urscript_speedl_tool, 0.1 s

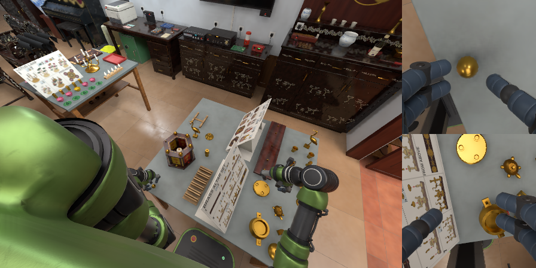R 315 674 246, 10 99 14, 84 0 -55, 53, tips 0 -36 145, 12 35 146, -12 34 146. L -304 971 343, 0 100 1, 76 0 65, 35, tips 0 26 145, 12 -26 146, -12 -26 146. Base. Head 28 53. Camera 1820, 0 80 61, 100 0 0

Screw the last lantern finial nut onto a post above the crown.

speedl(in_tool([0.000, 0.000, 0.000, 0.00, 0.00, 0.00]), a=5) # right
rq_move(147) # right
set_thumb([0.000, 0.000, 0.000]) # right
set_index([0.000, 0.000, 0.000]) # right
set_middle([0.000, 0.000, 0.000]) # right
speedl(in_tool([0.001, 0.002, 0.070, 0.00, 0.00, 0.00]), a=5) # left
rq_move(199) # left
set_thumb([0.000, 0.000, 0.000]) # left
set_index([0.000, 0.000, 0.000]) # left
set_middle([0.000, 0.000, 0.000]) # left
set_base([0.000, 0.000, 0.00])
set_head([0.00, 0.00])
